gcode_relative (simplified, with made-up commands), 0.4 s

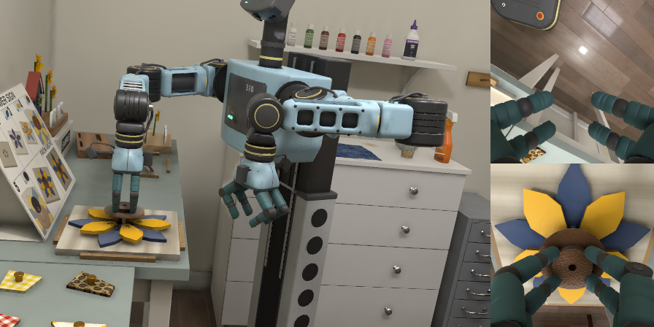R 460 120 924, 0 0 -100, -33 -94 0, 27, tips 19 -22 130, 19 22 131, -19 22 131, -19 -21 131. L 301 395 971, 0 0 -100, -26 97 0, 34, tips 18 25 109, 19 -25 110, -19 -25 110, -19 25 109. Base. Camera 834 1226 1355, -50 -83 -26, -86 49 12

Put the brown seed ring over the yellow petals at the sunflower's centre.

T1 G91 G1 X0.4 Y0.0 Z-2.9 A0.4 B0.2 C0.5 S12.0
